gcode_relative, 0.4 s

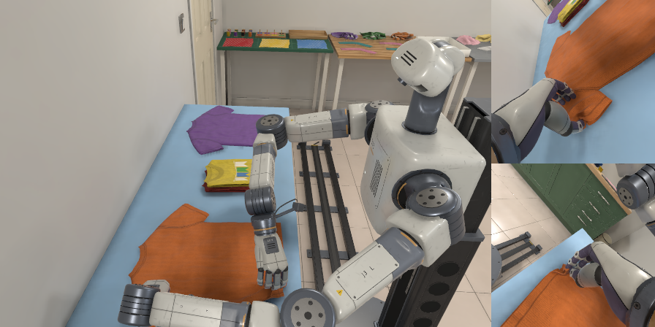R 380 178 36, -2 6 -100, -31 95 6, 0, tips 15 52 120, 25 56 126, 4 51 123, -12 49 122, -28 51 109. L 664 279 16, 4 -2 -100, -14 99 -2, 51, tips 15 -15 124, 21 -80 125, 4 -83 125, -12 -80 122, -28 -82 109. Base. Camera 426 797 816, 5 -83 -55, -100 -6 1

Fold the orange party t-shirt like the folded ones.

T2 G91 G1 X0.5 Y-4.1 Z0.0 A0.0 B0.0 C0.0 S26.7
T2 M100 (thumb) -0.3 -4.7 -0.7
T2 M100 (index) 0.0 7.4 -1.2
T2 M100 (middle) 0.0 7.0 -1.2
T2 M100 (ring) 0.0 8.7 0.1
T2 M100 (little) 0.0 8.6 0.1
